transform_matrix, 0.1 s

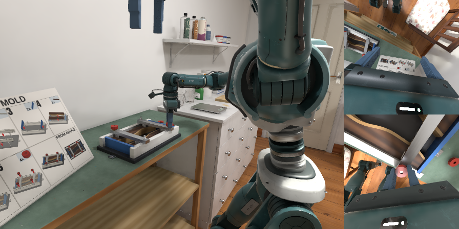R 416 -205 926, -1 1 -100, 46 -89 -1, 29. L 332 252 1309, 0 0 -100, 0 100 0, 110. Base. Camera 125 728 1262, 28 -92 -28, -95 -30 4
right matrix: 0.887 0.462 -0.007 0.416 0.462 -0.887 0.007 -0.205 -0.003 -0.009 -1.000 0.926; gripper: 0.029
left matrix: -1.000 0.000 0.000 0.332 0.000 1.000 0.000 0.252 0.000 0.000 -1.000 1.309; gripper: 0.110
base: 0.000 0.000 0.000

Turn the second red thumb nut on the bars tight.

right matrix: 1.000 -0.004 -0.008 0.417 -0.004 -1.000 0.012 -0.205 -0.008 -0.012 -1.000 0.927; gripper: 0.019
left matrix: -1.000 0.000 0.000 0.332 0.000 1.000 0.000 0.252 0.000 0.000 -1.000 1.308
